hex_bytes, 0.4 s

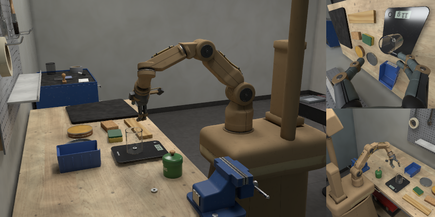R -111 372 1221, -22 80 56, 37 60 -71, 67, tips 0 -41 120, 10 41 121, -10 40 120. Camera 580, -1 29 96, 100 2 0

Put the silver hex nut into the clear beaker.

8148736F69977736BF5D3800800800800800800800800800
